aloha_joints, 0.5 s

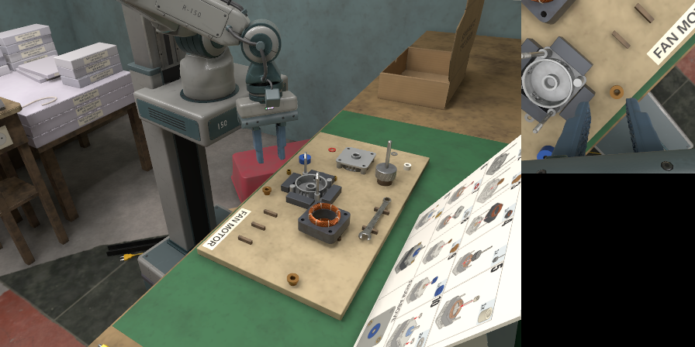R joints 85 56 81 130 -74 60 -105, 421 -167 118, 10 -6 -99, -58 -82 -1, 34. Torso joints 528. Camera 890 -704 545, -57 61 -55, 75 65 -5
[1.491, 0.969, 1.416, 2.270, -1.287, 1.053, -1.837, 0.31, 0.528]

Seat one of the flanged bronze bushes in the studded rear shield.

[1.453, 1.052, 1.309, 2.230, -1.283, 1.060, -1.884, 0.31, 0.527]
